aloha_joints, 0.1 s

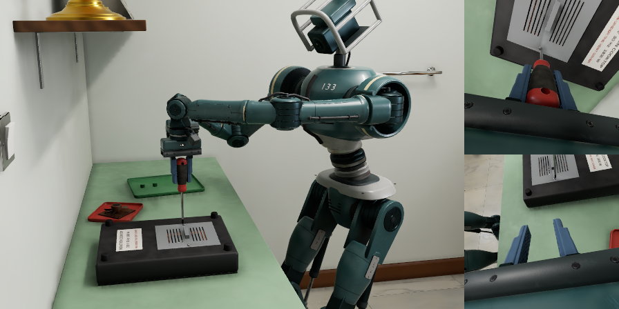R joints 19 46 5 103 -85 95 -52, 442 -282 231, 20 74 -65, 97 -26 1, 36. L joints 91 -10 -90 39 -90 90 127, 566 -55 209, 1 0 -100, 98 -20 1, 31. Torso joints 416. Base. Camera 1178 1298 659, -49 -84 -25, -86 50 -1
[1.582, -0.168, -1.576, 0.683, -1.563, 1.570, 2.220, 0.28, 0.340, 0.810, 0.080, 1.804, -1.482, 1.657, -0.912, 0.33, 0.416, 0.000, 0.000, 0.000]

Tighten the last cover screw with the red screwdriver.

[1.571, -0.179, -1.581, 0.661, -1.564, 1.568, 2.096, 0.00, 0.344, 0.809, 0.077, 1.800, -1.482, 1.659, -0.912, 0.33, 0.416, 0.000, 0.000, 0.000]
